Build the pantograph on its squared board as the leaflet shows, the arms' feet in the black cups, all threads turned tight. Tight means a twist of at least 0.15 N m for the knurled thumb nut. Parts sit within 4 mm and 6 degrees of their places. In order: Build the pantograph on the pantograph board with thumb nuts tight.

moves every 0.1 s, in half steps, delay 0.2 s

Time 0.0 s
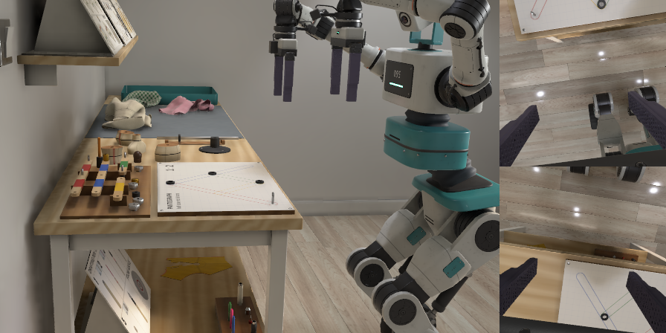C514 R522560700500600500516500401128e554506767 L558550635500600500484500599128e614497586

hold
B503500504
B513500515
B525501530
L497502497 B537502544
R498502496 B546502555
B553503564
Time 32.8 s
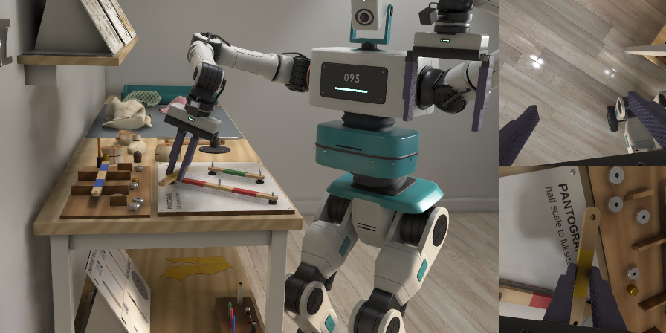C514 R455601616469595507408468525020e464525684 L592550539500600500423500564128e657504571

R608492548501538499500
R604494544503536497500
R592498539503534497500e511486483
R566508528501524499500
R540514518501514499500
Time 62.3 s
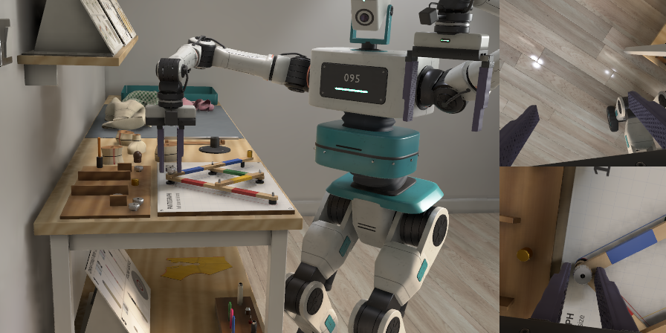C514 R447604637500600500598500519035e459529711 L592550539500600500423500564128e657504571

R500500500500418500500
R501498499500400500500
R500500500500396500500
R500500500500396500500e500502500
R500500500500396500500
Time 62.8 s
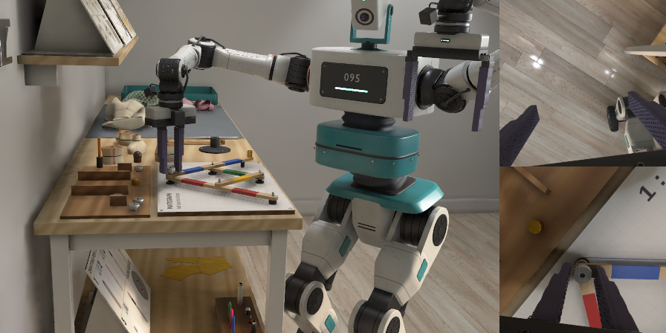C514 R447604637500600500569500572035e459530711 L592550539500600500423500564128e657504571

R500500500500396500500
R499500501500396500500
R499500501500396500500e500500503
R500500500500396500500
R501500499500396500500
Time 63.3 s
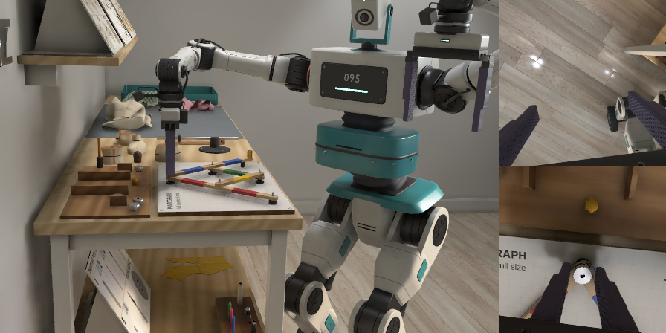C514 R447604637500600500478500598035e459531711 L592550539500600500423500564128e657504571

R501500499500396500500
R500500500499396499500
R499500501500396500500e500500503
R499500501500396500500
R501500499500396500500
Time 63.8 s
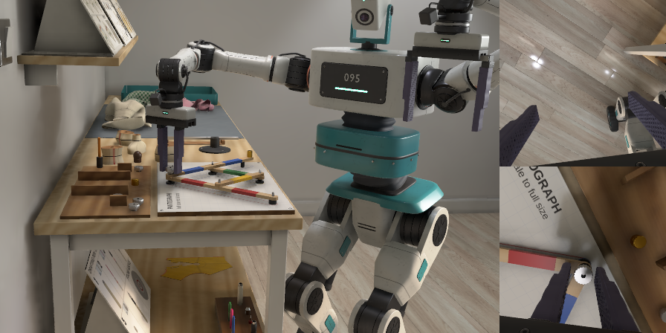C514 R447604637500600500407500536035e459532711 L592550539500600500423500564128e657504571

R500500500500398500500
R500500500500398500500e500500500
R500500500500396500500
R500500500500396500500
R501502501500396500500
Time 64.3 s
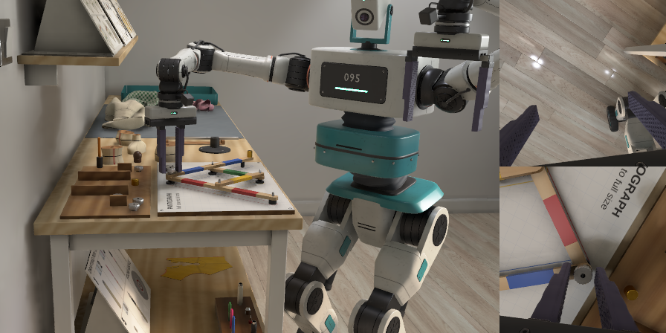C514 R447604637500600500418500443035e459533711 L592550539500600500423500564128e657504571

R500500500500396500500
R500500500500396500500e500498497
R500500500500396500500
R499500499500396500500
R499500501501396501500
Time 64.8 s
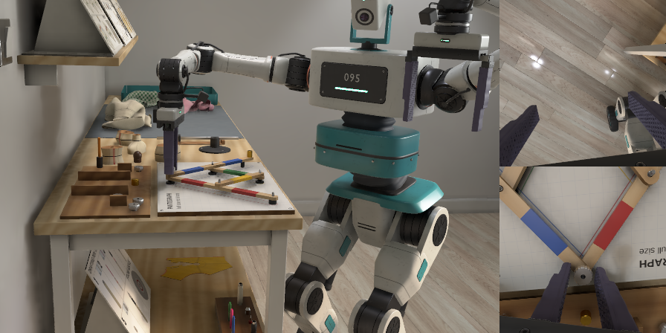C514 R447604637500600500502500400035e458534712 L592550539500600500423500564128e657504571

R500500500501396501500
R500500500500404500500e500498497
R500500500500440500500
hold
hold
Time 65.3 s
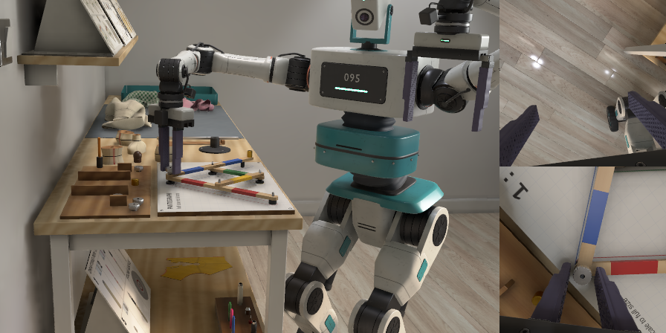C514 R447604637500600500581500441035e458535712 L592550539500600500423500564128e657504571

R500500500500500500465
hold
hold
hold
hold
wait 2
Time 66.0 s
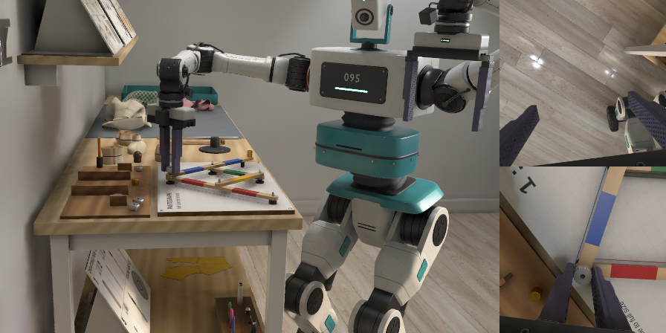C514 R447604637500600500583500444025e458534712 L592550539500600500423500564128e657504571

hold
R500500500500544500500
R500500500500588500500
R500500500500602500500
R500500500500602500500
R500500500500604500500e501490499
R500500500500604500500
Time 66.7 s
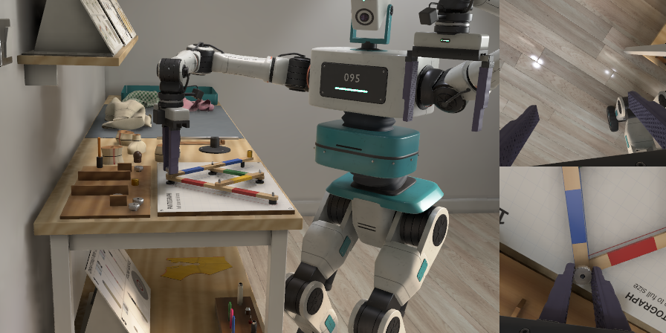C514 R447604637499600500545500411025e458534712 L592550539500600500423500564128e657504571

R500500500499604499500
R500500500499604499500
R500500500500604500500
R500500500500604500500
R500500500500604500500e501490501
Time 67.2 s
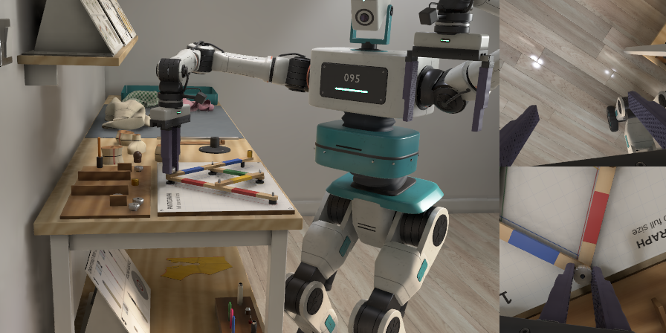C514 R447604637500600500451500413025e459533712 L592550539500600500423500564128e657504571

R500500500500604500500
R500502500500604500500
R500502500500604500500
R500502500500604500500
R500502500500602500500
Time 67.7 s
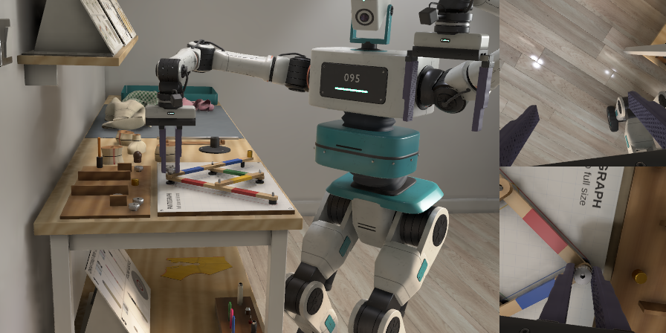C514 R447604637500600500400500493025e459532711 L592550539500600500423500564128e657504571

R500502500500602500500e501492501
R501502499500604500500
R501502499500604500500
R501502499500604500500
R501502499500604500500
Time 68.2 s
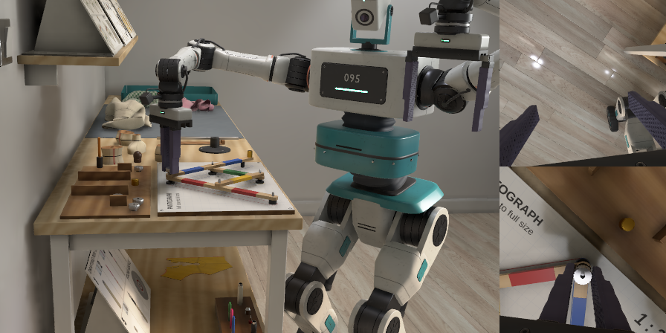C514 R447604637500600500438500579025e459531711 L592550539500600500423500564128e657505571

R501502499500604500500e501492499
R501502499500604500500
R501502499500602500500
R501502499500602500500
R501502499500604500500
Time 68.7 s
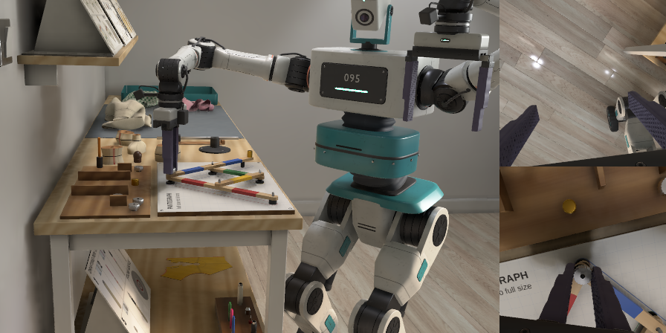C514 R447605638500600500531500595025e459530711 L592550539500600500423500564128e657504571

R501502499500604500500e501490499
R501502499500596500510
R501502499500560500500
R501502499500522500500
hold
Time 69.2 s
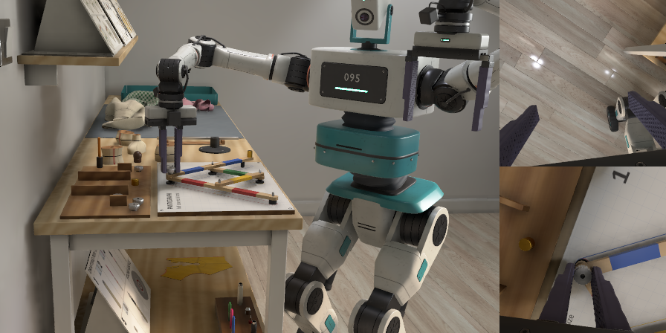C514 R447605638500600500596500529025e459529711 L592550539500600500423500564128e657504571

hold
hold
R499500501500492500500
R499500501500456500500
R500500500500418500500
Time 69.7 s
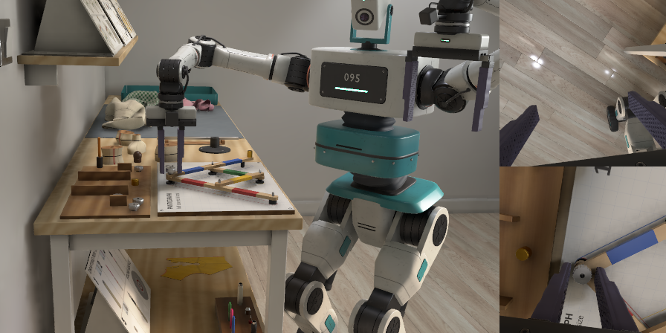C514 R447605637500600500598500521035e459529711 L592550539500600500423500564128e657504571

R500500500500400500500
R499498499500396500500
R500500500500396500500e500500500
R500500500500396500500
R500500500500396500500
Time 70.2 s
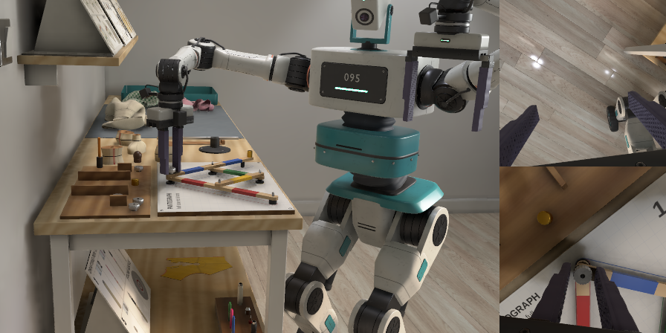C514 R447605637500600500553500585035e459530711 L592550539500600500423500564128e657504571

R500500500500396500500
R500500500500396500500
R500500500500396500500e500500500
R500500500500396500500
R500500500500396500500
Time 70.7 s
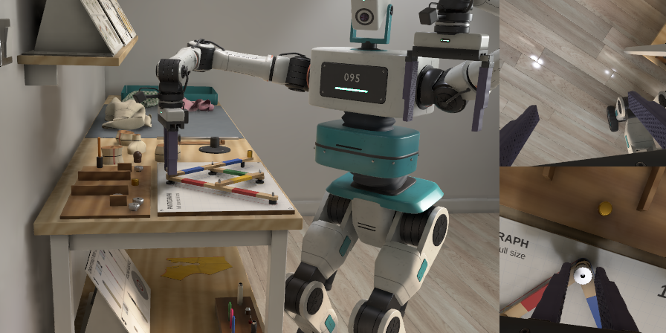C514 R447605637500600500459500591035e459532711 L592550539500600500423500564128e657504571

R500500500500396500500
R500500500500396500500
R500500500499396499500e500500500
R500500500500398500500
R500500500500398500500
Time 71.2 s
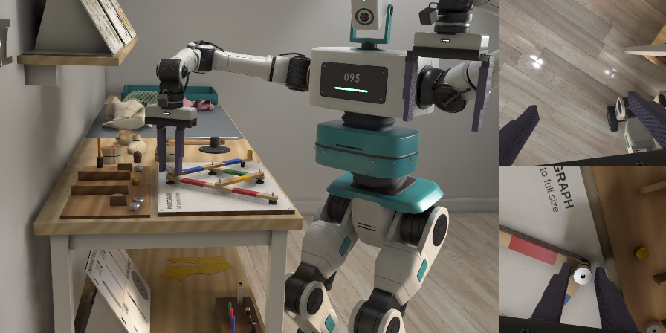C514 R447605637500600500401500516035e459533711 L592550539500600500423500564128e657504571

R500500500500396500500
R499500501500396500500
R500500500500396500500e500498500
R500500500500396500500
R500500500500396500500
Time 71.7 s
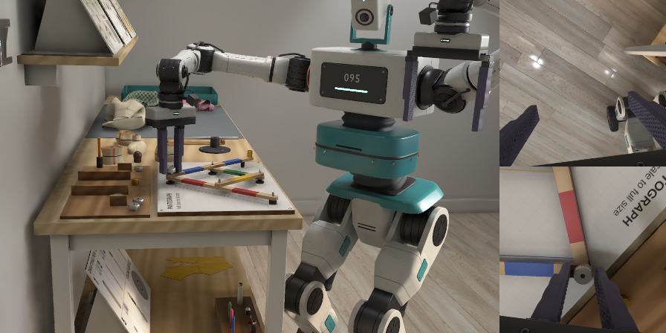C514 R447605637500600500431500427035e458534712 L592550539500600500423500564128e657504571

R500500500500396500500
R500500500500396500500
R500500500501396501500e500500497
R500502500501396501500
R500500500500396500500
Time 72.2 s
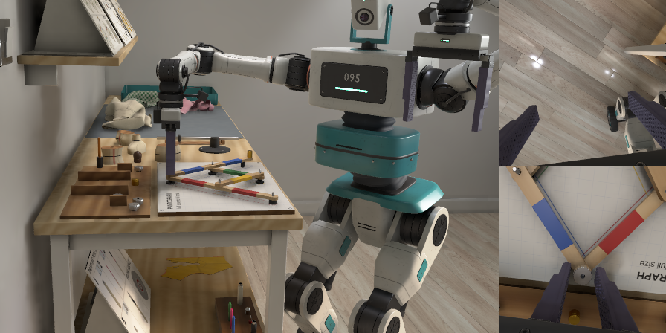C514 R447605637500600500523500403035e458534712 L592550539500600500423500564128e657504571

R500500500500404500500
R500500500500440500500
hold
hold
R500500500500500500465
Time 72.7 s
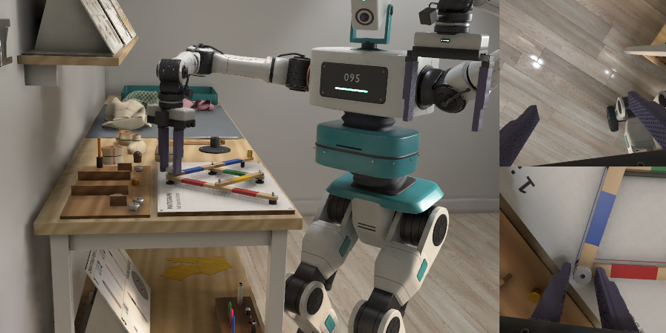C514 R447605637500600500584500445035e458535712 L592550539500600500423500564128e657504571

hold
hold
hold
hold
hold
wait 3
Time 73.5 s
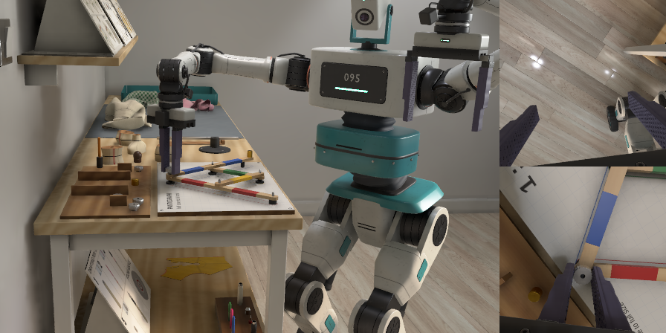C514 R447605637500600500584500445025e458535712 L592550539500600500423500564128e657504571

hold
R500500500500544500500e501490499
R500500500500590500500
R500500500500604500500
R500500500500604500500
R500500500500606500500
R500500500500606500500e500496497
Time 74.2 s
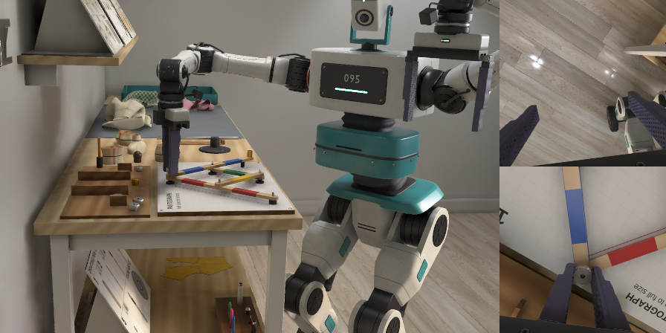C514 R447605637500600500545500411025e458534712 L592550539500600500423500564128e657505571

R500500500500604500500
R500500500500604500500
R500500500499606499500e500496500
R500500500499606499500
R500500500500606500500
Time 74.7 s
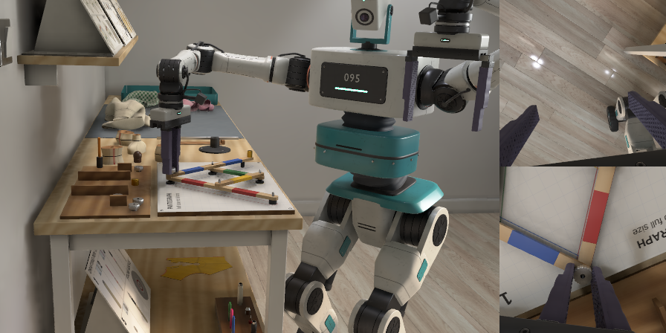C514 R447605637500600501450500413025e458534711 L592550539500600500423500564128e657504571

R500500500500606500500
R500500500500604500500e501492501
R500500500500604500500
R500500500500606500500
R500500500500606500500
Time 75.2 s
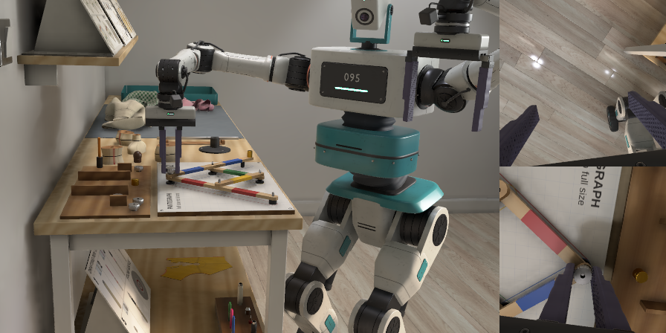C514 R447605637500600500400500495025e459533711 L592550539500600500423500564128e657504571

R500500500500604500500
R501500499500604500500e501492501
R501500499500606500500
R500500500500606500500
R500500500500606500500
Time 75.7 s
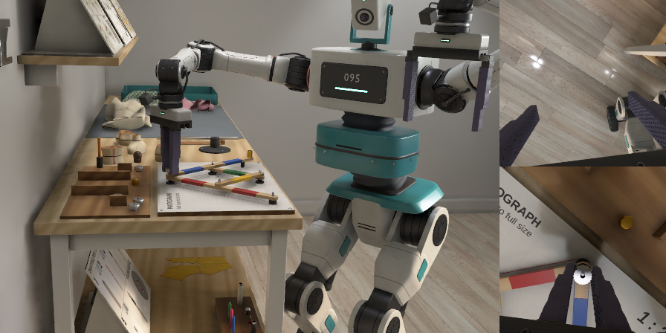C514 R447605637500600500441500581025e459532711 L592550539500600500423500564128e657504571

R500500500500606500500e501492501
R500500500500604500500
R500500500500606500500
R500500500500606500500
R500500500500604500500
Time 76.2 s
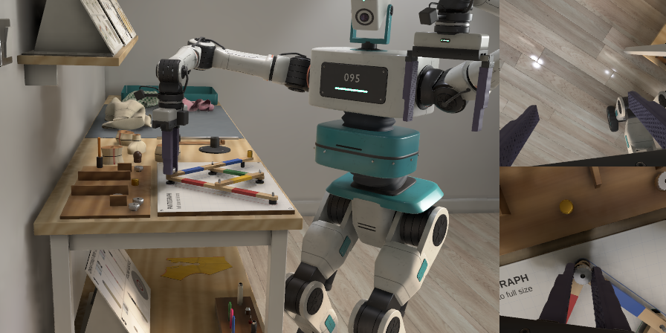C514 R447605637500600500535500594025e459530711 L592550539500600500423500564128e657504571

R500500500500588500500e501492499
R500500500500564500500
R500500500500536500500
hold
hold
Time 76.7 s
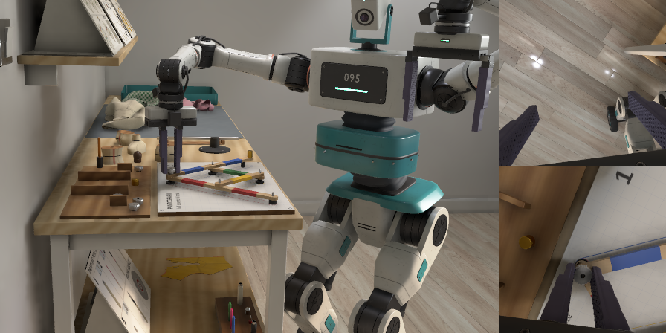C514 R447605637500600500593500536023e459529711 L592550539500600500423500564128e657504571

R500500500500502500511
hold
hold
hold
hold
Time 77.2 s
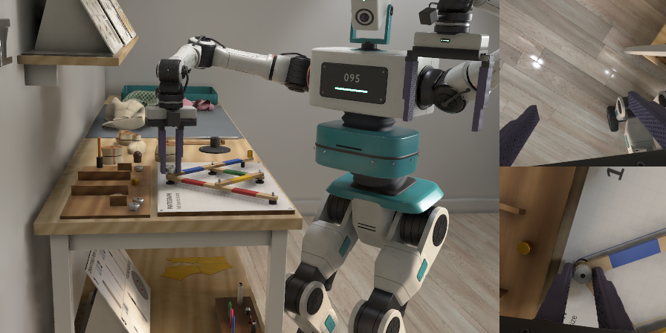C514 R447605637500600500595500531034e459529711 L592550539500600500423500564128e657504571

hold
R500480497500498500500
R498462490499490501500
R493462466497468506500
R488476445495446509500
R484492434495434512500
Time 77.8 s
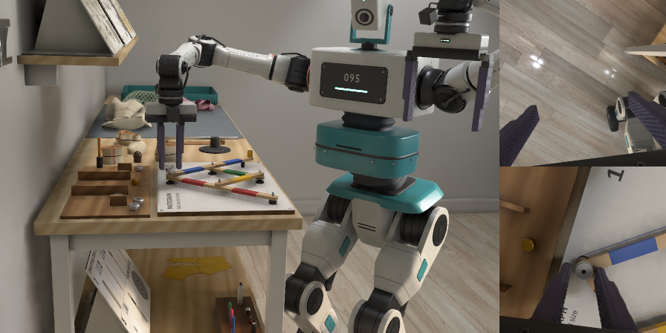C514 R447601637500600499594501534034e459528711 L592550539500600500423500564128e657504571

R483500433495430514500
R484504434496432516500
R486506433498432517500e507498454
R484506431499432518500e509496454
R484504431499432518500
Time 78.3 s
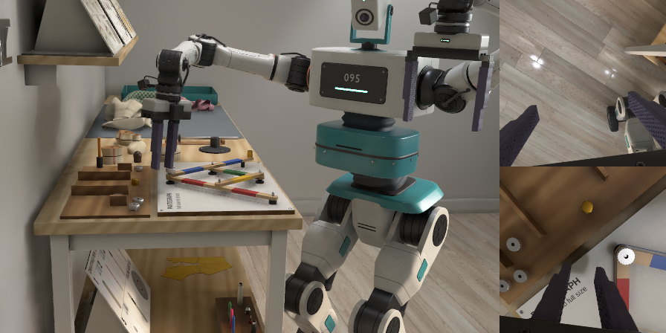C514 R443598620491599493559511580034e460528699 L592550539500600500423500564128e657504571

R484504434501432520500
R484504434502432521500
R484504434504434522500
R486504433505434524500
R486504433505434524500
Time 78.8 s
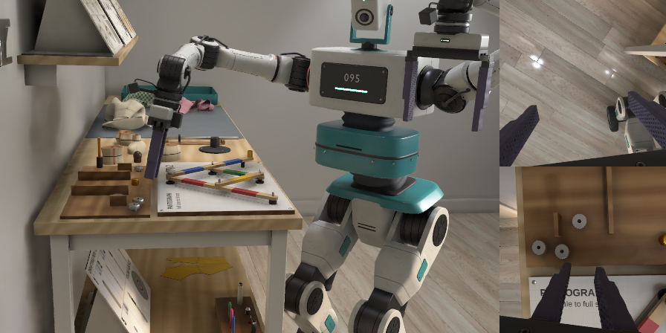C514 R439600601481597485496515599034e463528686 L592550539500600500423500564128e657504571

R485508437507438522500
R488514454506454520500
R493520469503470514500
R495514485
R498506496500496503500
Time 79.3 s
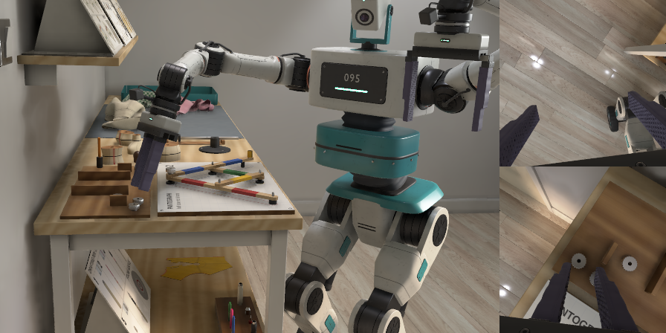C514 R435602585473594478442502581034e468532673 L592550539500600500423500564128e657504571

hold
hold
hold
hold
R497510497
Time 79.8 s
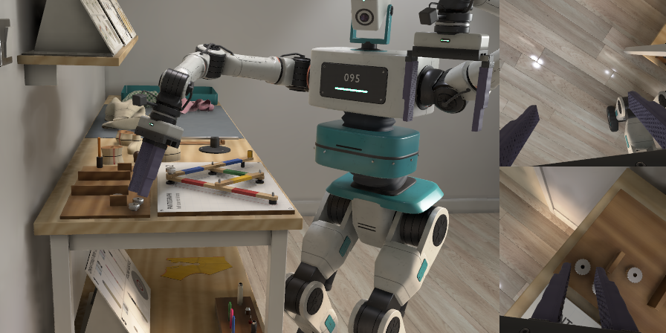C514 R435604583471593476436500577034e468533672 L592550539500600500423500564128e657504571

R493520493
R491526492
R491526492
R493526493
R494524495
R494514497
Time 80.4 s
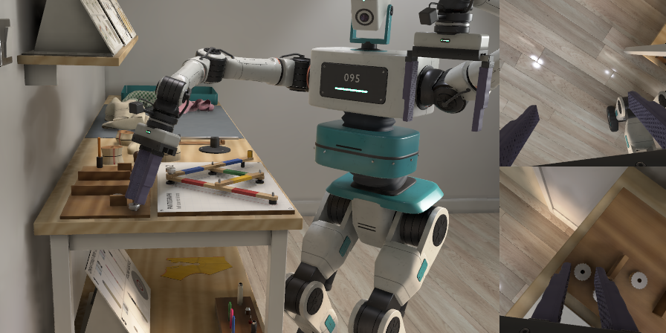C514 R433609581471593477437500577034e469536670 L592550539500600500423500564128e657504571

hold
hold
R503500500500500500466
R500500500
hold
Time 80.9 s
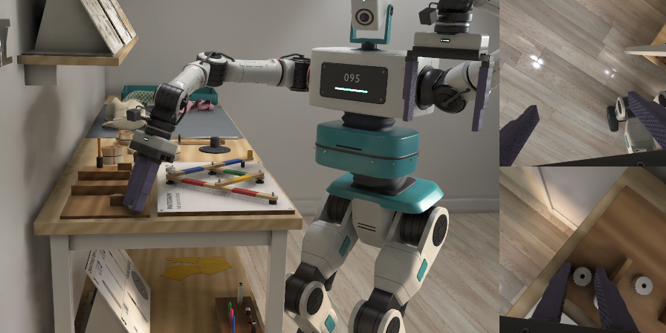C514 R432612581471593476437500577034e470538669 L592550539500600500423500564128e657504571

hold
hold
hold
hold
hold
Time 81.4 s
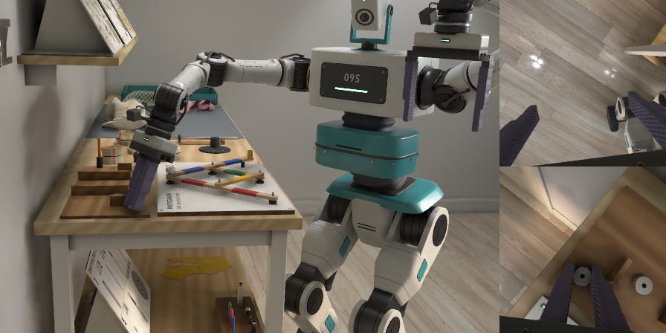C514 R432612581471593477437500577023e470538669 L592550539500600500423500564128e657504571

R509482505500498500500
R519466518500492500500
R530466547499474499500
R541476576500458497500e457470612
R548484596501448499500
R554488604501442499500
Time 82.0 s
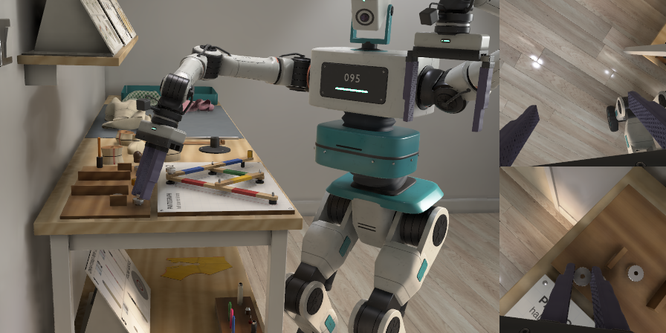C514 R437606588474592472427500568023e466534677 L592550539500600500423500564128e657504571

R554490607503440497500
R553488608503442497500
R553488608501442499500
R554490610501440499500
R554490610503440497500
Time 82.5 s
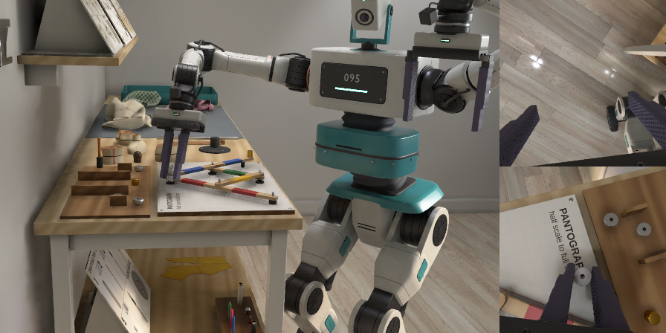C514 R451602616491592463402499522023e459533712 L592550539500600500423500564128e657504571

R554490610503440497500
R554490610501440499500
R553490611501440499500
R550490605503444497500
R545494596503450497500
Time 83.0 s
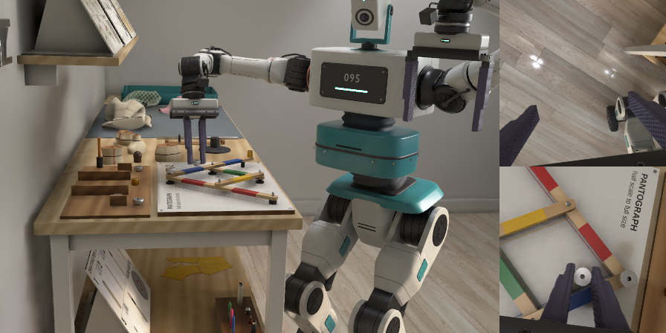C514 R465599646511592464406499467023e465539742 L592550539500600500423500564128e657504571

R531506569501462499500
R520516543501476499500
R509512519
hold
hold
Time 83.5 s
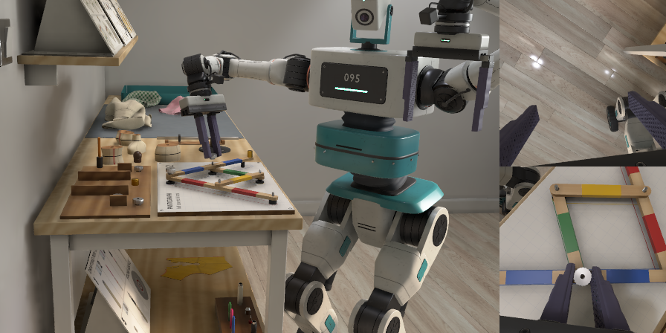C514 R474600665524593470422500437023e474543757 L592550539500600500423500564128e657504571

R500502500
hold
R500504500
R500508500501500501500
R500512500
R500512500
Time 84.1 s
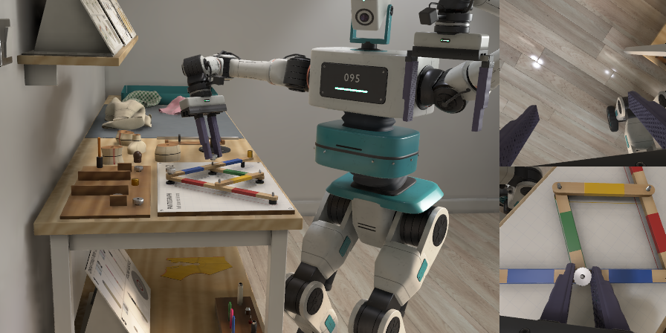C514 R474601665524593471422500437023e475543758 L592550539500600500423500564128e657504571

R500510500
R500508500
hold
R500504500
hold
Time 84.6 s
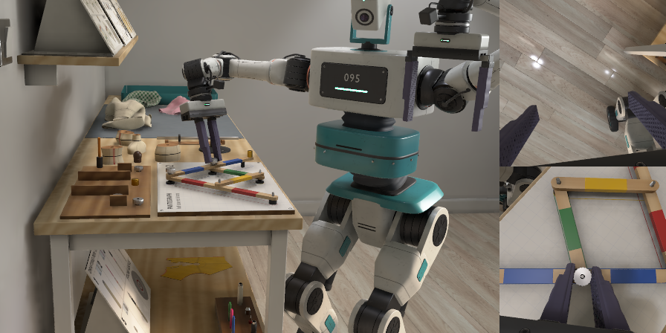C514 R474603665524593471422500437023e475543757 L592550539500600500423500564128e657504571

hold
R500500500
hold
hold
hold
R500500500500500500511
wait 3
R500500500502490507500
R499502501506464520500
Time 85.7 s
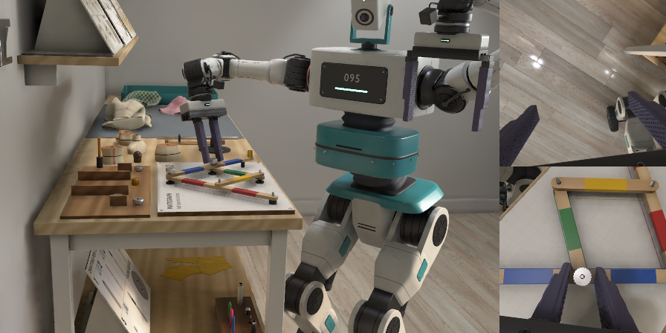C514 R474603665524593471422500437034e475543757 L592550539500600500423500564128e657504571

R497502503511442532500
R496502504517432535500
R497500503520428532500
R497502503521432527500
R497502503519446520466
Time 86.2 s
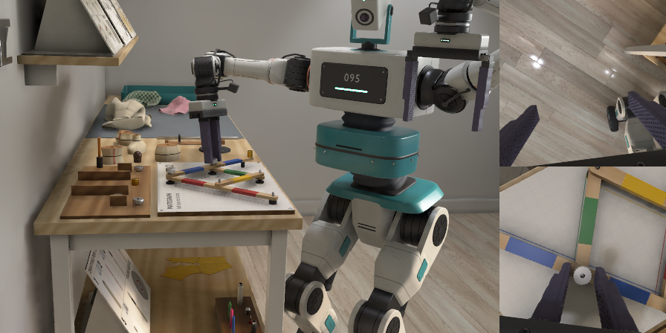C514 R473604665510599488458494409034e469541750 L592550539500600500423500564128e657504571

R499502501510472509500
R500502500503492503500
R500500500
hold
hold
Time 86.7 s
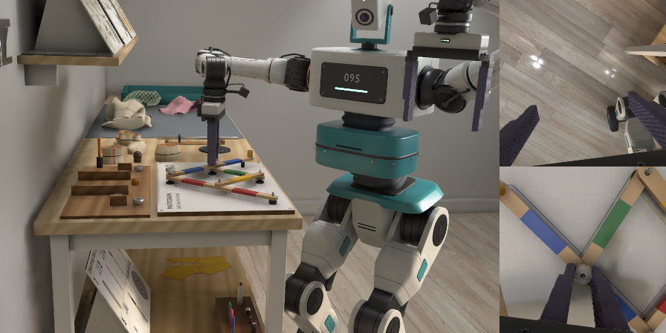C514 R473604666500600501490501400023e464539740 L592550539500600500423500564128e657504571

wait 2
R500500500500546500500
R500500500500592500500e501492501
R500500500500608500500
R500500500499608501500
R500500500499610501500
R500500500500610500500
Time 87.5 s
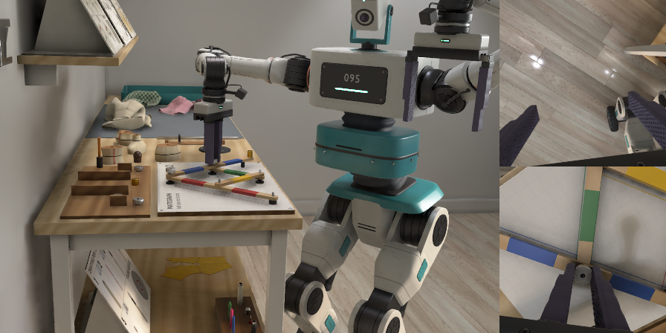C514 R473604666500600501440501420023e464538740 L592550539500600500423500564128e657505571

R500500500500610500500
R500500500500610500500
R500500500500610500500e501492501
R500500500500608500500
R500500500500608500500
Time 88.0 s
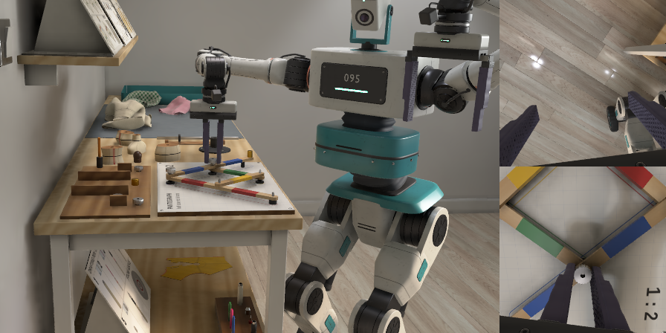C514 R473604666500600500401500511023e464539740 L592550539500600500423500564128e657504571

R500502500500610500500
R500500500500610500500
R500500500500610500500
R500502500500610500500
R500502500500610500500e501494501
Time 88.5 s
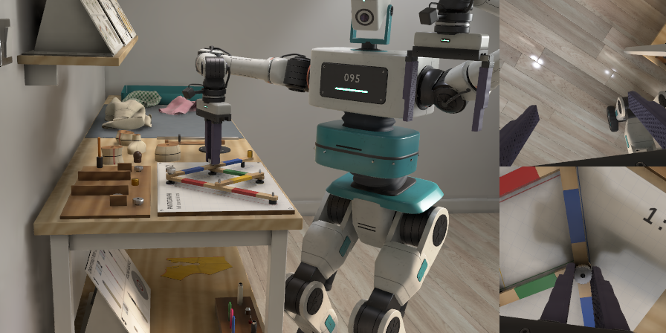C514 R473604666501600500458500591023e465538741 L592550539500600500423500564128e657504571

R500500500500610500500
R500502500500608500500
R500502500500608500500
R500502500500602500511
R500502500501564499500
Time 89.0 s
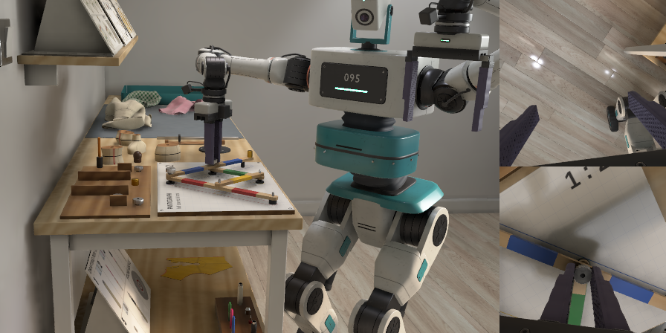C514 R473604666500600499557501582023e465538741 L592550539500600500423500564128e657504571

R500500500501522499500
R500500500500504500500
R500500500500492500500
R500500500500456500500
R500500500500418500500
